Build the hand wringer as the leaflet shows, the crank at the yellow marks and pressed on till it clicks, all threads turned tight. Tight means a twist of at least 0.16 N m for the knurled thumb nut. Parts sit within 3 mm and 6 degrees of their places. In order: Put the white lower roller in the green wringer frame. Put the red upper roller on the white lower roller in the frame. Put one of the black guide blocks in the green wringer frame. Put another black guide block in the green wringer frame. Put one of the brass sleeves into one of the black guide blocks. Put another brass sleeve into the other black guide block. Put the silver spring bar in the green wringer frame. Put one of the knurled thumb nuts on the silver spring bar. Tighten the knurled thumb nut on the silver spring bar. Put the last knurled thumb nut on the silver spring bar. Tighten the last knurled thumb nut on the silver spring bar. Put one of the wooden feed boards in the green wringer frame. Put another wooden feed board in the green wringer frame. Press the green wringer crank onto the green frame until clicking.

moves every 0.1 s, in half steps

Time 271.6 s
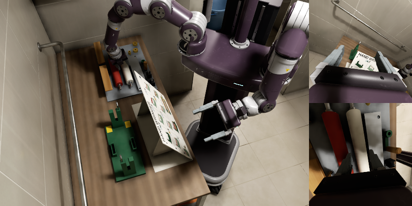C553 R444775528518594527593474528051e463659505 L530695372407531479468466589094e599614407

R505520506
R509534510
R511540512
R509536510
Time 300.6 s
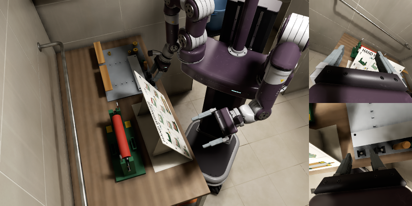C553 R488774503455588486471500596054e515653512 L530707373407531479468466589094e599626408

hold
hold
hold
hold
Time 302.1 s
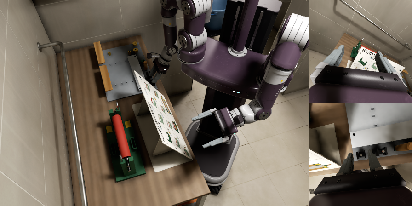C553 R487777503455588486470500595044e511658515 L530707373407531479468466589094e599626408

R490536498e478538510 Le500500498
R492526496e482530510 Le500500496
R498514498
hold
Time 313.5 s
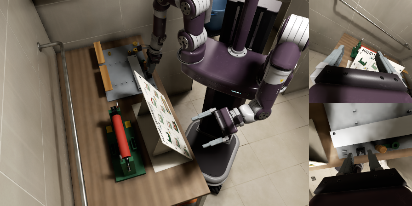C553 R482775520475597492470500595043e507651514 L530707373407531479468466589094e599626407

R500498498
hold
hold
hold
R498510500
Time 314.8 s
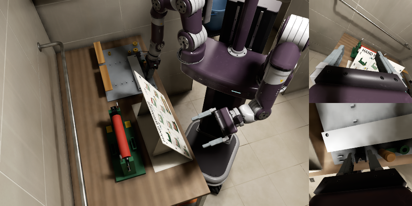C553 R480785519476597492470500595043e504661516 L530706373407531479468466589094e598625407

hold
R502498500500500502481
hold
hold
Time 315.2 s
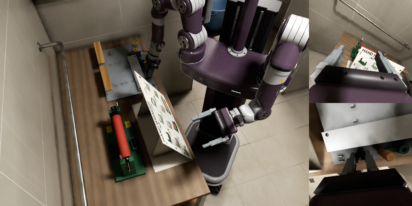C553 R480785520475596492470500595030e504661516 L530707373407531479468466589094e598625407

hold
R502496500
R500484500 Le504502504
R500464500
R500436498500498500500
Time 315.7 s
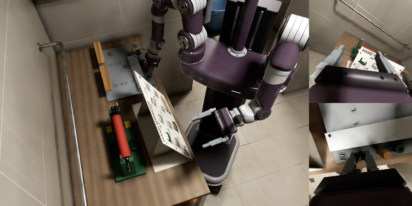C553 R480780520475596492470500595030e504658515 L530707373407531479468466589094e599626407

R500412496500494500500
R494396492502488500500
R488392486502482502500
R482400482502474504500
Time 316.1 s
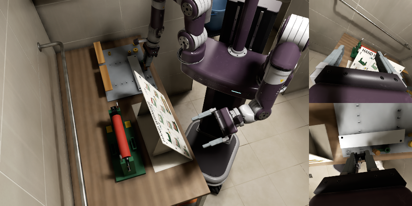C553 R478758518474596493461496592030e506638511 L530707373407531479468466589094e599626407

R476414478502466504500e492422486 Le500500502
R472432476504460504500
R472452476506460506500
R474468476506460506500
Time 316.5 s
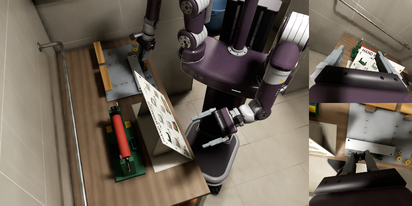C553 R472745514473596489438491578030e506625507 L530707373407531479468466589094e599626407

R474474476504460506500
R474482478504462506500
R474488478506462506500
R472490478506460506500
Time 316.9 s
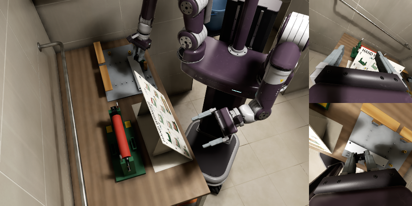C553 R466742509473595486418485556030e504623504 L530707373407531479468466589094e599626407

R474492478506462508500
R474492476506462508500
R476492476506462508500
R476492476506462506500
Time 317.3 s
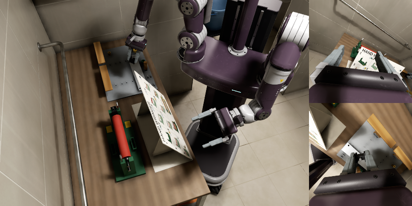C553 R460741504473595482407479530030e501623501 L530707373407531479468466589094e599626407

R478494476506462506500
R478494476506462508500
R478492476504462508500
R480492476504462506500
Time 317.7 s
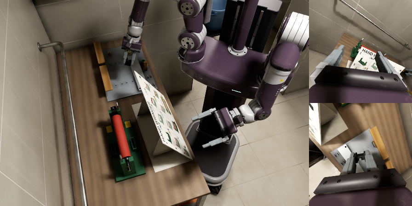C553 R455740499474594479404474502030e499623499 L530707373407531479468466589094e599626407

R480492474506462506500
R480494472506462508500
R480492474506462508500
R482492474506462508500
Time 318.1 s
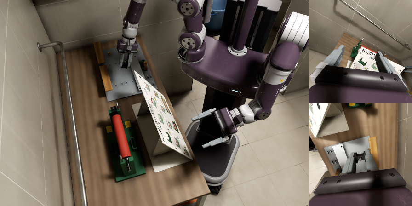C553 R450739493476594476408470474030e497624497 L530707373408531479468466589094e599626407

R482492472506462508500
R484494470506460506500
R484494472504462506500
R486494472504462508500
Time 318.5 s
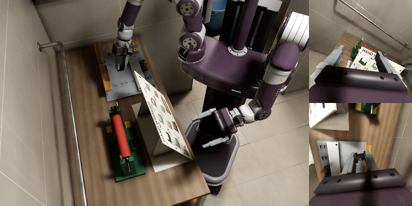C553 R446738487479594474421467448030e494624494 L530707373408531479468466589094e599626407

R484492470506462508500
R486492468506462508500
R486492468506462508500
R488494468504462508500
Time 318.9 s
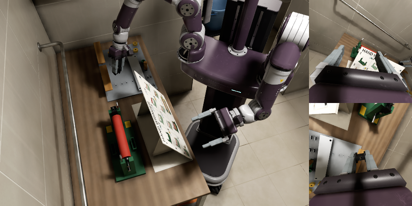C553 R443737480481594473441467426030e493625491 L530707373408531479468466589094e599626407

R488494468504462508500
R490494468504462508500
R490492468506462508500
R492492466506462508500
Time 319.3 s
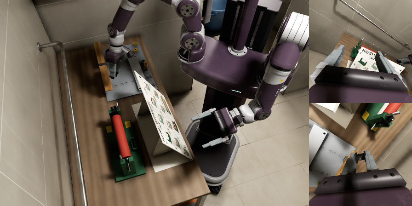C553 R440736473484594471466468412030e491626487 L530707373408531479468466589094e599626407

R492494464506460508500
R492494466504460506500
R492494466504462506500
R494494466504462508500
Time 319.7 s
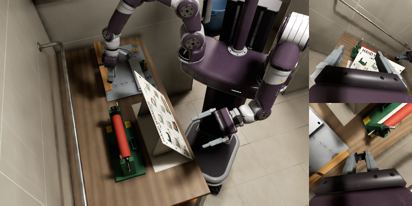C553 R438735465488595471495470405030e489627484 L530707372408532479468466589094e599626407

R496492466504462508500
R496492466504462508500
R496494464506462508500
R496494464506462508500
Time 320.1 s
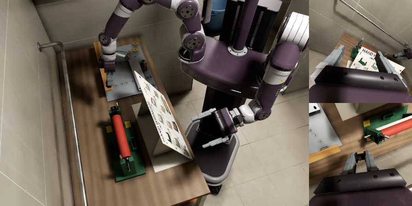C553 R437734458491596472523475406030e488627479 L530707372408532479468466589094e599626407

R498492466504462508500
R498492466504462508500
R500494464504462508500
R500494464504462508500
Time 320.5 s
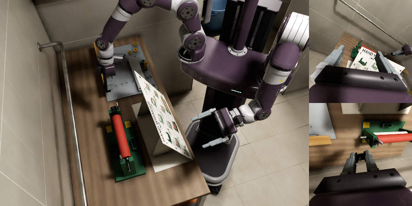C553 R436733450493596473550480416030e487628475 L530707372408532479468466589094e599626407

R500494464504462508500
R500492464506462508500
R502492464506462508500
R504494464504462506500
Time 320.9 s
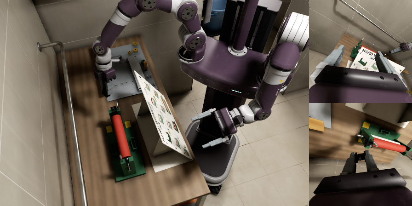C553 R436732442495597476573487433030e487629471 L530707372408532479468466589094e599626407

R504494464504462506500
R504492464504462508500
R504492464504462508500
R506494464504462508500
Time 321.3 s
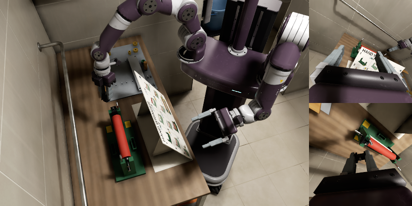C553 R436731434497597478589493456030e487629466 L530707372408532479468466589094e599626407

R506494464504462508500
R506492464504462508500
R508492464506462508500
R508492462506462508500
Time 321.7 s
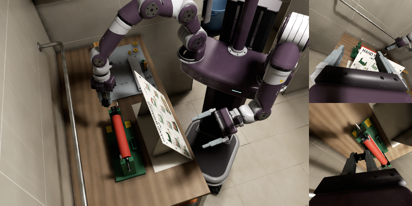C553 R437730426497598481598500482030e487630462 L530707372408532479468466589094e599626407

R510492462504462508500
R510492464504462508500
R510492464506462508500
R512492462506462506500
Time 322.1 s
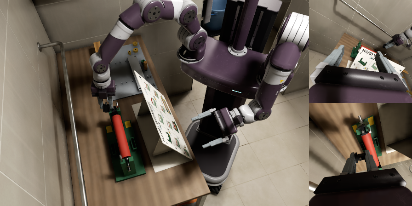C553 R439729418496599484599506511030e489631457 L530707372408532479468466589094e599626408

R514492462506462506500
R512492462504462508500
R512492466504466508500
R510494480504478506500
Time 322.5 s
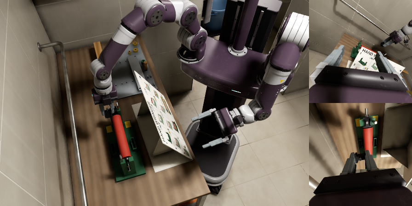C553 R442728410495599487593510536030e490632452 L530707372408532479468466589094e599626408

R506496494
hold
hold
hold
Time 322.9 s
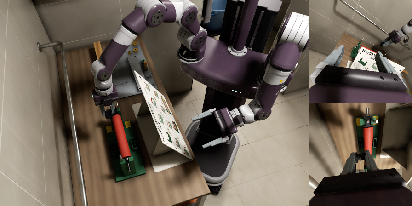C553 R442728410494599487592510537030e491632451 L530707372407531479468466589094e599626408

hold
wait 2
R508494486502484502500e508510494 Le506506508
R514492472506468506500
R516490462506462508500
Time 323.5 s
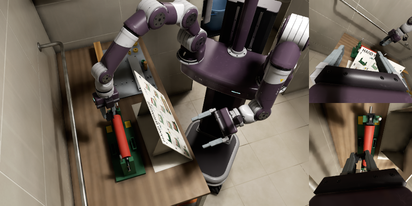C553 R443727406493599489585511551030e492633450 L530707372408531479468466589094e600626409

R516488460506462508500
R516492462506462508500
R516492462506462508500
R518490462506462508500
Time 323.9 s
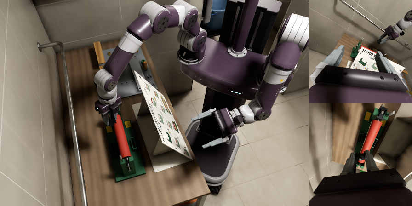C553 R446726398491599491570513570030e494634445 L530707372408531479468466589094e599626409

R518490462506462508500
R518490462506462508500
R518490462506462508500
R520490462506462508500
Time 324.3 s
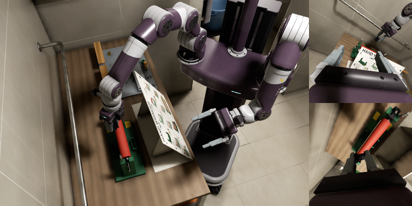C553 R450724389486599493543512589030e497635441 L530707372408531479468466589094e600626409

R520490462506462508500
R520490462506462508500
R520490462506462508500
R520492462508462508500
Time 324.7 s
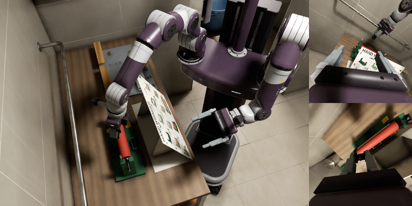C553 R454723381482598494516509598030e500636436 L530707372408531479468466589094e600626409

R520492462508462508500
R520498460506462510500
R522510462506464508500
R520524466506466508500
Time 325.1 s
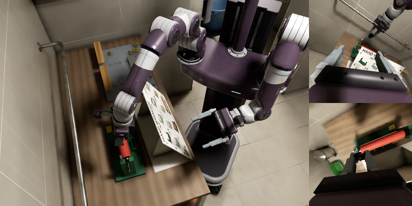C553 R459724372478597494488503599030e502638431 L530707372407531479468466589094e600626409

R518538470504470506500
R512550476502476506500
R508556484502484504500
R506560492502490502500
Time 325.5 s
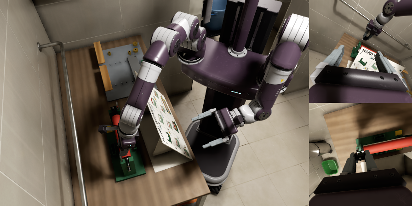C553 R461735368475597493473500596030e503645426 L530707372407531479468466589094e600626409

R506558496
R504550500
R502538502
R502520502
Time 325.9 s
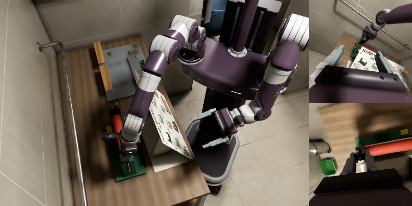C553 R461745367475597493472500596030e502651423 L530707372407531479468466589094e600626409

R500506502
hold
R502498502500498500500
hold
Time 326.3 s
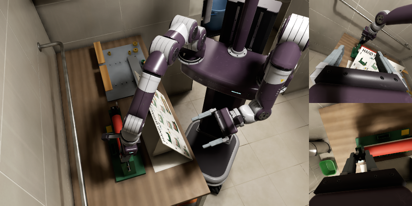C553 R461745367475597493471500596030e502652423 L530707372407531479468466589094e600626409

hold
R502496500498498504500
R504494498496496506500
R506492496494494506500
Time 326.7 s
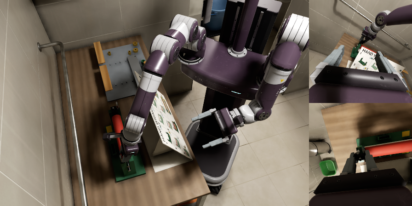C553 R461745367473596490469501595030e502651423 L530707372407531479468466589094e600626409

R506492496496496506500
R504496498498498504500
R500498500
R500504502
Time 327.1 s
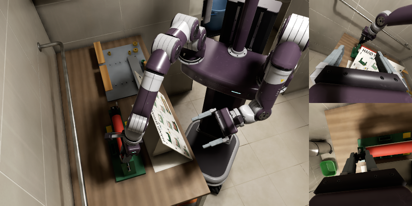C553 R462745366471595489468501595030e503650423 L530707372407531479468466589094e600626409

R500506502
R500510502
R502514502
R502518502
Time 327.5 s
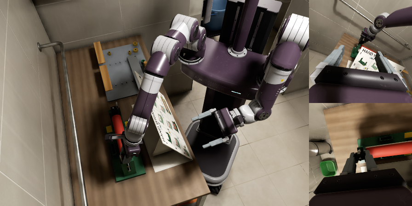C553 R462748366471595489468501595030e503651423 L530707372407531479468466589094e600626409

R502520502
R502522502
R500522502
R500514500
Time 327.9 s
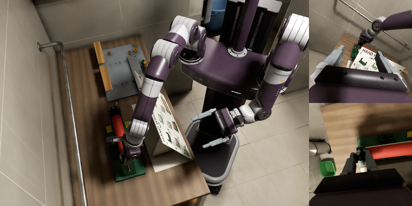C553 R462753366471595489468501595030e503655422 L530707372407531479468466589094e600626409

hold
R500496502498500502500
R500496502
hold
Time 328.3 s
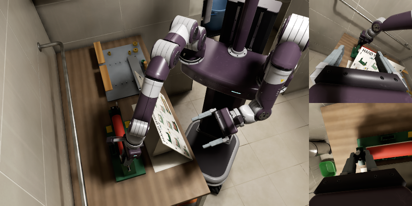C553 R462753366471595488468502595030e503655422 L530707372407531479468466589094e600626409

hold
R500498500500498500510
R500498500500500500509
hold
hold
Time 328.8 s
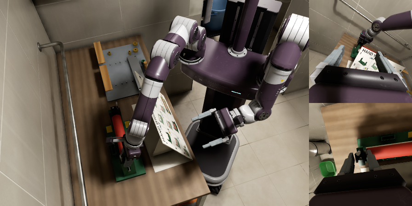C553 R462753366471595488468502595039e502655422 L530707372407531479468466589094e600626409

hold
hold
R504486504
R506472504
R508458504
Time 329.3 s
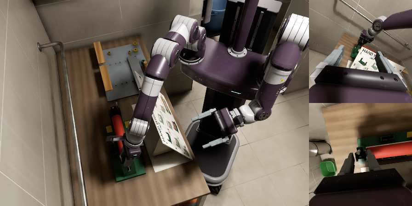C553 R462750366471595488468502595039e503653422 L530707372407531479468466589094e600626409

R510450506
R512440506
R514434510
R510438518
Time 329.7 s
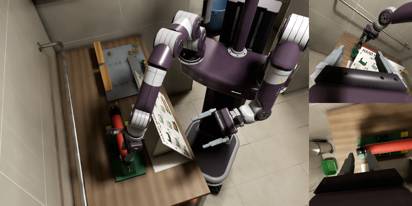C553 R465738367470595488468502595039e506644426 L530707372407531479468466589094e600626409

R506452530502504502500
R500466552502508502500
R494476572502512504500
R486486592502514504500
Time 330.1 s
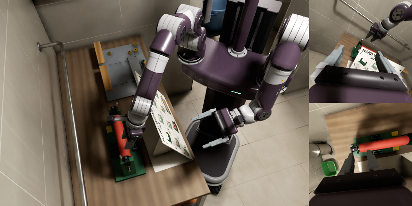C553 R464731377468594490473501596039e508636433 L530707372407531479468466589094e599626409

R480496606502516506500
R480502614502518506500
R480502616504520506500
R480500616504520506500
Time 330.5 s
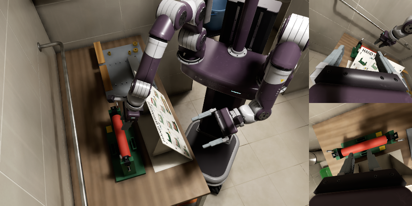C553 R460731400464593495485499599039e508629445 L530707372407531479468466589094e599626409

R480500614504518506500
R480502616502518506500
R480502616504520506500
R482500616504520506500
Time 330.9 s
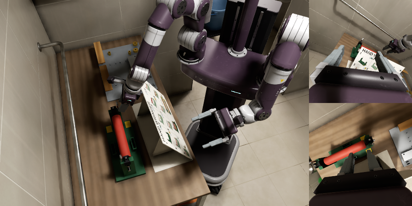C553 R455731423460592501498498600039e509626456 L530707372407531479468466589094e599626409

R482500616504520508500
R480502616504518508500e504496544
R480502616504518506500e494490538 Le500500502
R482500616502520506500e490488536 Le500500504
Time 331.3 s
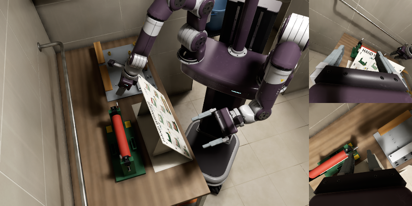C553 R451732447457590508511496599039e510624466 L530707372407531479468466589094e599626409

R480500616502520508500
R480500616504518508500
R482500616504518508500
R484500614504520506500
